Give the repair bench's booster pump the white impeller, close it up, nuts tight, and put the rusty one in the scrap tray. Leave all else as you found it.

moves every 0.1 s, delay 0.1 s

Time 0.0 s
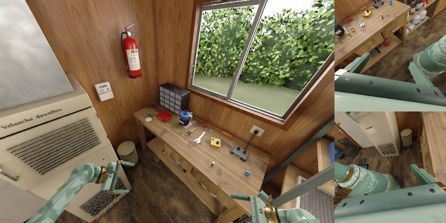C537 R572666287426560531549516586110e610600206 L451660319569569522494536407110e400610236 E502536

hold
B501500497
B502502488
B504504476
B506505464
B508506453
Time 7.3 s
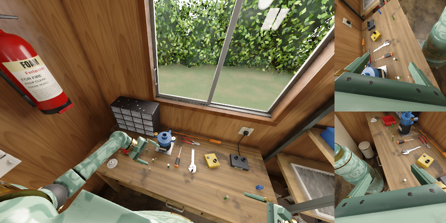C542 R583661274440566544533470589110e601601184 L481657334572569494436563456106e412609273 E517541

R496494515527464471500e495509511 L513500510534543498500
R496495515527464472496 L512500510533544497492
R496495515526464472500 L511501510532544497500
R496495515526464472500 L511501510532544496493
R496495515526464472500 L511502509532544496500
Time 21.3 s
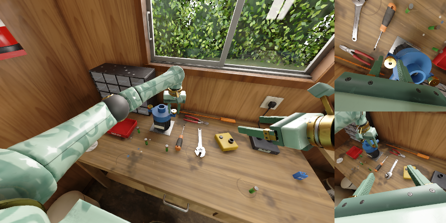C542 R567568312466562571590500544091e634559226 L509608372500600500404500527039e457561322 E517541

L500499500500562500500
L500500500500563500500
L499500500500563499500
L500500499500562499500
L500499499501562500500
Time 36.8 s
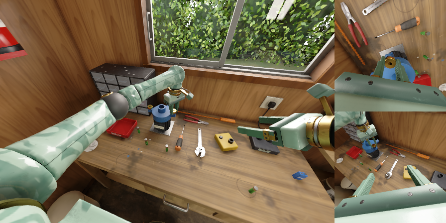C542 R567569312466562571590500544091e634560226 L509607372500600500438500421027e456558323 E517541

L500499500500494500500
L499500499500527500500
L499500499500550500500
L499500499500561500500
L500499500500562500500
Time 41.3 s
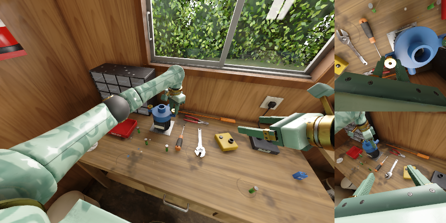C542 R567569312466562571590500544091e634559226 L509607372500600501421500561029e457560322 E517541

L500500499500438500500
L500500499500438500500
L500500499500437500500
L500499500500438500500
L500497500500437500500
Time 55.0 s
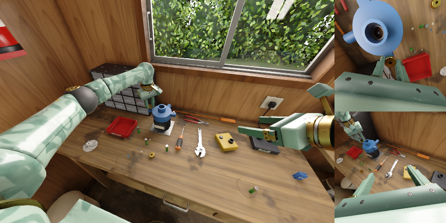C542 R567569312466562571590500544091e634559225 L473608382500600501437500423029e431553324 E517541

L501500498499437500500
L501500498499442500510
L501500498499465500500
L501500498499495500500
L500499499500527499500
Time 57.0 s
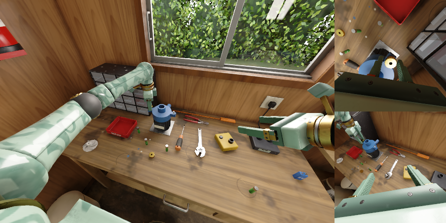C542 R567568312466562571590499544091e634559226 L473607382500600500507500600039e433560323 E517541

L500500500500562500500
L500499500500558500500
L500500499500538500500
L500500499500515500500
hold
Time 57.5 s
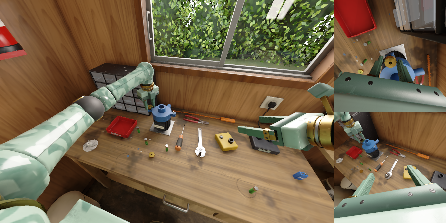C542 R567568312466562571590500544091e634559226 L473607382500600500575500566039e434562322 E517541

hold
L500499500500496500481
L500499500500490500500
L500499500500470500500
L499499499500450500500
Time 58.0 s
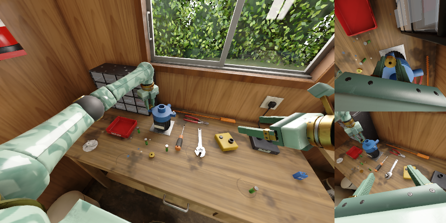C542 R567568312466562571590500544091e634559226 L473607382500600500561500579029e434561322 E517541

L499499499500440500500
L499499499500438500500
L499499499500438501500
L499499499500438501500
L499499498500437501500
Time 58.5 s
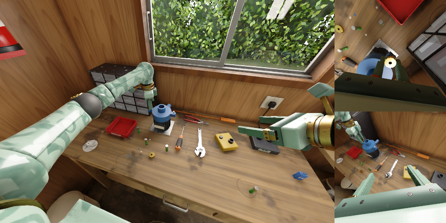C542 R567568312466562571590500544091e634559225 L473607382500600500457500590029e432559323 E517541

L499499498500438501500
L499499498500438501500
L499499498500437500500
L499499498499437500500
L499499497499438500500
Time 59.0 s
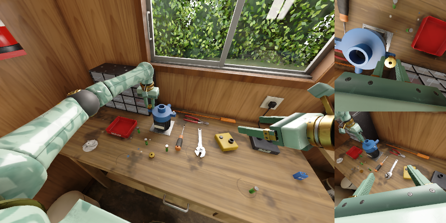C542 R567568312466562571590500544091e634559225 L473607382500600501400500500029e431556323 E517541

L500499497499438500500
L500499497499438501500e500491501
L500499498499438501500
L500499498499438500500
L500499498500437500500
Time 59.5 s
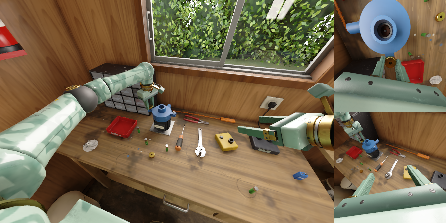C542 R567569312466562571590499544091e634559226 L473607382500600500455500410029e431552324 E517541

L500499498500442500510
L500499498499466500500
L500499499499495500500
L500500499500527500500
L500500500500550500500
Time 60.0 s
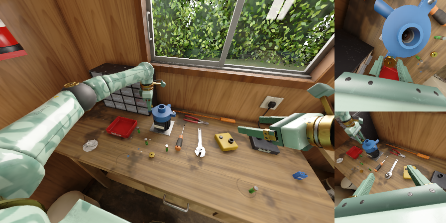C542 R567569312466562571590500544091e634559226 L473607382500600500491500400039e430551324 E517541

L500499500500561500500
L500499500500562500500
L500500499500563500500
L500500499500563499500
L500500499500562499500
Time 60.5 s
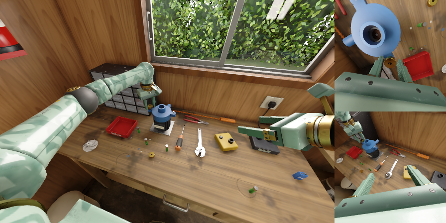C542 R567569312466562571590500544091e634559226 L473607382500600500407500463039e431555323 E517541

L500500500500563500500
L500499500501562500500e501502500
L500499499500562500500
L499499499500562500500
L500500499500562500500
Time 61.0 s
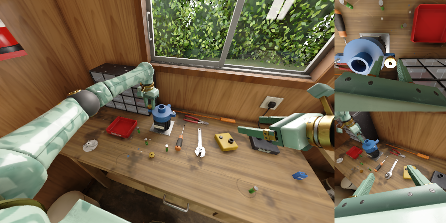C542 R567569312466562571590500544091e634560226 L473607382500600500427500568039e432557323 E517541

L500500500500562499500
L500500500500563500500
L500500500501562500500
L500500499501562500500
L500499499500563499500
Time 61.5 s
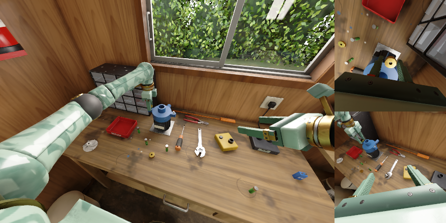C542 R567569312466562571590500544091e634559226 L473608382500600500529500596039e433560323 E517541

L500499500500557500481
L500500500500534500500
L499500499500505500500
L499500499500473500500
L499500499500450501500
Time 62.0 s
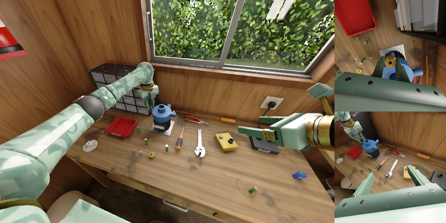C542 R567569312466562571590500544091e634559226 L473607382500600500562500579029e433561322 E517541

L499500499500439501500
L499500499500438500500
L499500499499437500500
L499500499499437500500
L499500498499436501500
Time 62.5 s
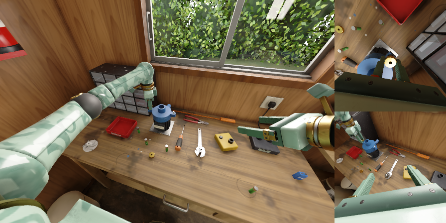C542 R567569312466562571590500544091e634560226 L474607382501600501458500591029e432559323 E517541

L499500498499436501500
L499500498499437500500
L499500498500438500500
L499500497499437500500
L499500497499437500500
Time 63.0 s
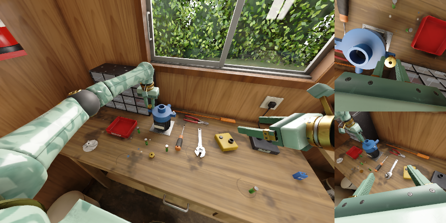C542 R567569312466562571590500544091e634560225 L473607382500600501400500501029e431556323 E517541

L500500497499437500500
L500500497499437500500
L500500497499437500500e498490501
L500500497499437500500
L500500498499437500500
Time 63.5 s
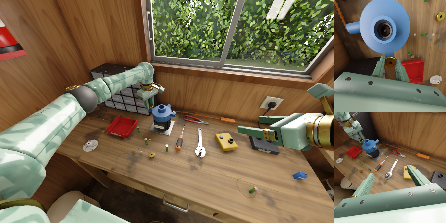C542 R567569312466562571590500544091e634559226 L473607382500600500456500410029e431552324 E517541

L501500498500442500510
L501500498500465500500
L500500499499494500500
L499499500499527500500
L500499499500550500500
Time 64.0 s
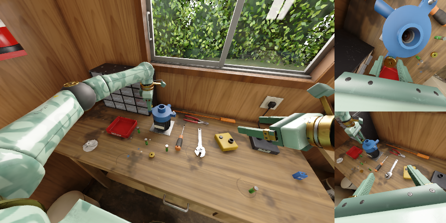C542 R567569312466562571590500544091e634559226 L473607382500600500491500400039e431550324 E517541

L500500499500560500500
L500499500500562500500
L500499500500563499500
L500500499500562499500
L500500499500562500500
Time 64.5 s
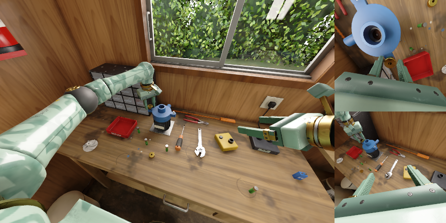C542 R567569312466562571590500544091e634559226 L473607382500600500407500463039e431554323 E517541

L500500500500562500500
L500499500500563500500
L500500500500563500500
L500500499500562500500
L500500499500562499500
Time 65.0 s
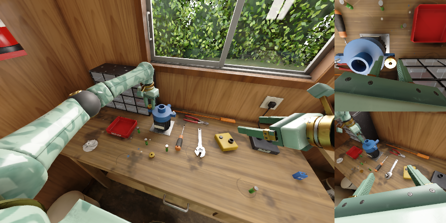C542 R567569312466562571590500544091e634559226 L473607382500600500426500568039e432558323 E517541

L500500499500562499500
L500499500501562500500
L500499500501563500500
L500499500500563500500
L500500500500562500500
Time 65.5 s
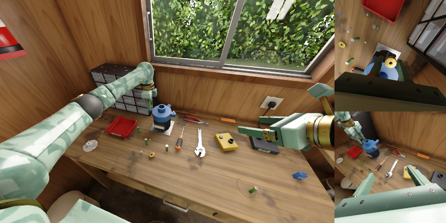C542 R567569312466562571590500544091e634559226 L473607382500600500529500596039e433561323 E517541

L500500499500558500500
L500500499500537500500
L500499500500515499500
hold
hold
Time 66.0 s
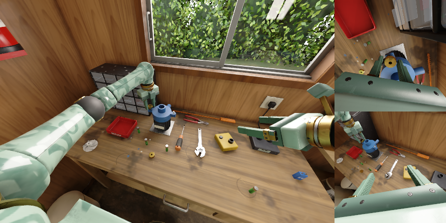C542 R567569312466562571590500544091e634559226 L473607382500600499575500566039e434562322 E517541

L499500499501496500481
L500499499501490501500
L499499499500470501500e497494501
L499499499500450500500
L499499499500440500500
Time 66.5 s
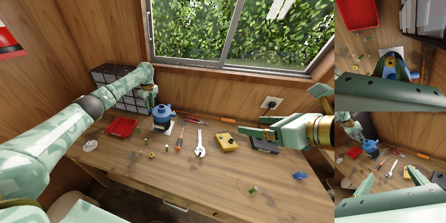C542 R567569312466562571590500544091e634559225 L473607382500600500544500590029e433560322 E517541

L499499499499438500500
L499499499499437500500
L499499499500436500500
L499499498499437500500
L499499498499437500500
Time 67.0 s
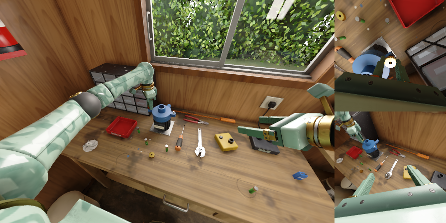C542 R567569312466562571590500544091e634559225 L473607382500600501439500579029e432558323 E517541

L499499498499437500500
L499499498499437500500
L499499498499437500500
L499499497499437500500
L500499497499437500500
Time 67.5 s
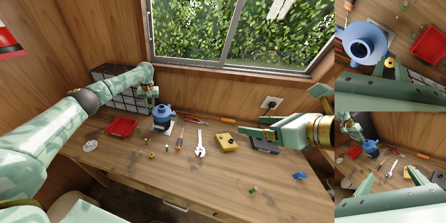C542 R567569312466562571590500544091e634559225 L473607382500600501402500479029e431555323 E517541

L500499498499437500500
L500499498499437500500
L500499498500437500500
L500499498500436500500
L500499498499441500510
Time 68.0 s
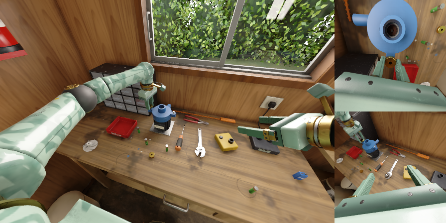C542 R567569312466562571590500544091e634559225 L473607382500600500477500403029e430551324 E517541

L500499498499466500500e500492501
L500499499500495500500
L500500500500527500500
L500500500500549500500
L500500499500560500500
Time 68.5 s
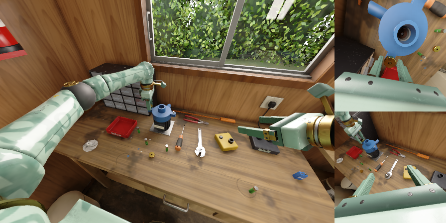C542 R567568312466562571590500544091e634559226 L473607382500600500471500404039e431551324 E517541

L500499499500562500500
L500499500500562499500
L500500500500563500500
L500500499500563500500
L500500499500563500500
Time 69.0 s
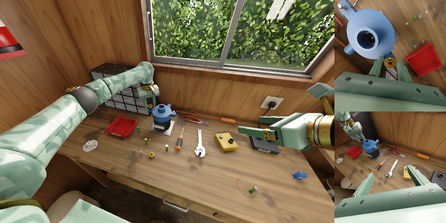C542 R567568312466562571590500544091e634559226 L473607382500600500400500496039e431554323 E517541

L500500499500562500500
L500499500500562500500
L500499500500562500500
L500500500500562499500
L499500499500562499500
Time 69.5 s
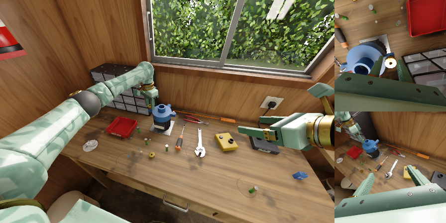C542 R567568312466562571590500544091e634559226 L473607382500600500443500582039e432558323 E517541

L500500499500563500500
L500499500501563500500
L500500500501562500500
L500500499500562500500
L500499499500558500481
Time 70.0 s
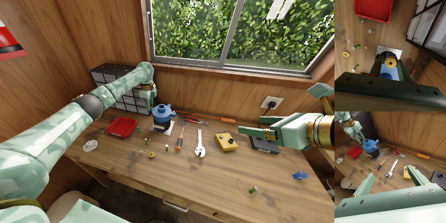C542 R567568312466562571590500544091e634559226 L473607382500600500549500587039e433561322 E517541

L500499500500534500500
L499500500500505500500
L499500500500473500500
L499500500500450500500
L499500500500439501490
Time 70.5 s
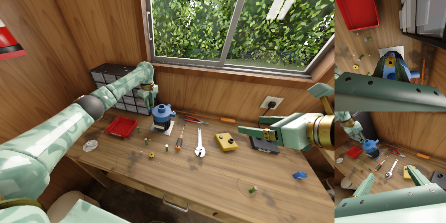C542 R567569312466562571590500544091e634559226 L474607382500600500544500590028e433561322 E517541

L498500499500437501500
L498500499500437501500e495491501
L498500499500437501500
L498500498500438501500
L498500498499438501500
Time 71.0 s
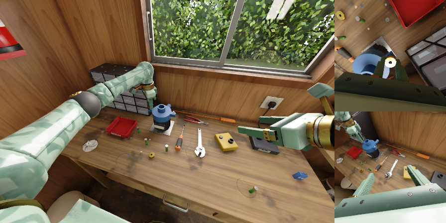C542 R567569312466562571590500544091e634559225 L474607382501600501438500579027e432557323 E517541

L498500497499437501500
L499500497499437501500
L499500497499438500500
L499500497499438500500
L500500497499438500500
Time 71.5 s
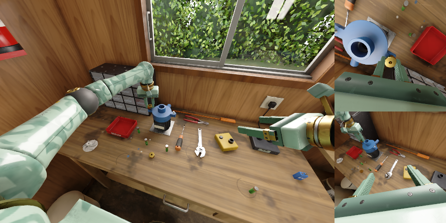C542 R567569312466562571590500544091e634559225 L473607383500600501402500478027e431554323 E517541

L500500497499438500500
L500499497499438500500
L501499497499438500500
L501499497499437500500
L501499498499442500512
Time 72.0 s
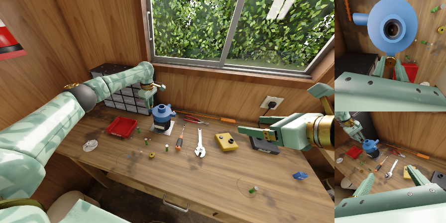C542 R567569312466562571590500544091e634559226 L473607382499600501477500403027e431551324 E517541

L501499498499466500500
L501500498500495500500
L500500499500527499500
L500499500500550499500
L500499500500560500500
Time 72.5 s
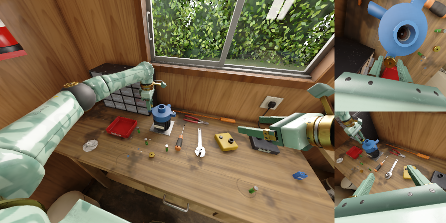C542 R567569312466562571590500544091e634559226 L473607382500600500471500404039e430551324 E517541

L500500499500563500500
L500500499500562500500
L500500499500562500500
L500499500500562500500
L500500500500562500500e502503500
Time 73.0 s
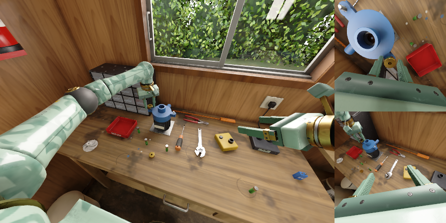C542 R567569312466562571590500544091e634559226 L473607382500600500401500485039e431555323 E517541

L500500500500562500500
L500499499500563500500
L500499499500563500500
L499500500500563500500
L500500500500562499500
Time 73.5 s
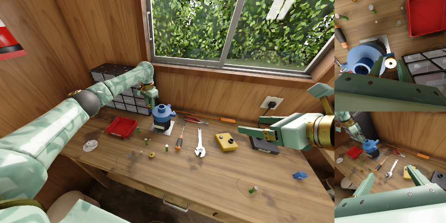C542 R567569312466562571590500544091e634559226 L473607382500600500443500582039e432557323 E517541

L500500499500562499500
L500500499501563500500
L500499500501563500500
L500499500500562500500
L500499499500558500500
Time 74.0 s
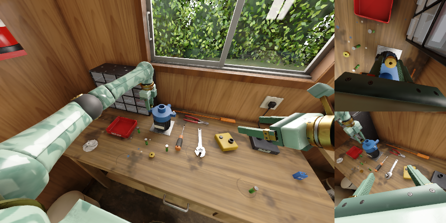C542 R567569312466562571590500544091e634559226 L473607382500600500550500587039e433560323 E517541

L499500499500537500500
L500500500500515500500
L500500500
hold
L500499499500499500481
